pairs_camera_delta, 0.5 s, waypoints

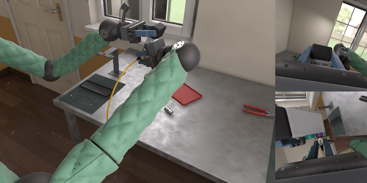R 12 -121 784, -58 -11 81, 30 89 34, 20. L 69 -216 772, 86 14 -48, -49 46 -74, 60. Camera 1578, 0 -80 -60

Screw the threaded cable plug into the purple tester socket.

R: position x=+0 y=+2 z=+1 rotation rx=+9.6 ry=-9.5 rz=+15.4 grip=-20 | L: position x=-1 y=+0 z=+0 rotation rx=+0.0 ry=+0.0 rz=+0.2 grip=-10
